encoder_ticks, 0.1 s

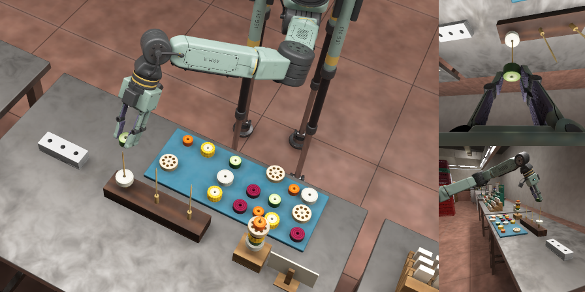R joints -5 111 81 73 94 84 133, 811 -376 254, 46 -20 -87, 40 92 0, 32. Torso joints 619. Base. Camera 1695 -48 1457, -60 -6 -80, -20 98 8
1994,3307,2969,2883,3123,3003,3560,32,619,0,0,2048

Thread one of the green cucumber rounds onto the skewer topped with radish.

2014,3306,2977,2841,3130,2994,3582,30,619,0,0,2048
